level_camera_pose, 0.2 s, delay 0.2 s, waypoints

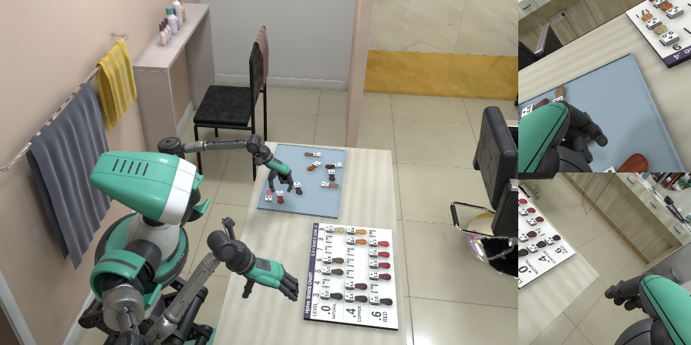R 5 1019 838, 1 100 1, 99 -1 10, 96, tips 15 -12 123, 21 106 124, 4 106 125, -13 107 122, -28 104 102. L 62 1297 1581, -1 99 -16, -100 -1 1, 30, tips 14 -16 124, 15 -78 125, 6 -44 74, -10 -40 66, -21 -40 59. Base. Camera 2191, -1 61 79, 100 2 0
R501755459501600501599499510096t500500500i500500500m500500500r500500500l500500500 L515824645499599484400499501030t500500500i500500500m500500500r500500500l500500500 B500500500

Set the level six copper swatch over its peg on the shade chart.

R501755460501600501600499510096 L514826649500599483400499497031t500499500m500500499 B501500500
